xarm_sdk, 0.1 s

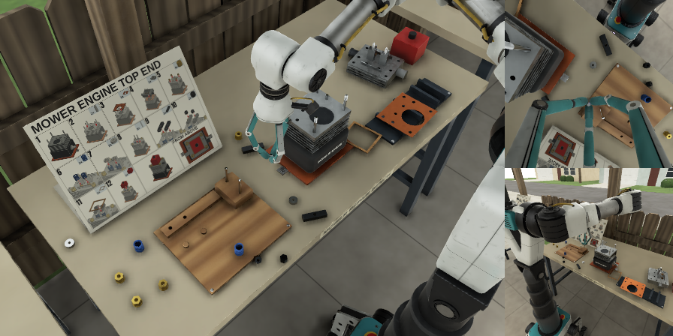R 486 -50 156, 0 1 -100, 1 100 1, 4, tips 0 -9 199, 8 4 199, -6 4 200. Base. Camera 55 532 1024, 40 -47 -79, -77 -64 0
arm.set_servo_cartesian([485.6, -50.4, 155.5, 179.5, 0.2, 179.6])
arm.set_gripper_position(20)
arm.move_thumb(0.0, -9.2, 198.9)
arm.move_index(7.6, 4.3, 199.0)
arm.move_middle(-6.4, 4.0, 199.7)
base.move(0.0, 0.0, 0.0)

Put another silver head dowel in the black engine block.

arm.set_servo_cartesian([497.9, -129.7, 188.3, 179.8, -0.1, 179.5])
arm.set_gripper_position(0)
arm.move_thumb(0.0, -4.9, 198.2)
arm.move_index(2.2, 1.4, 197.2)
arm.move_middle(-1.0, 0.3, 197.6)
base.move(0.0, -0.2, 0.0)
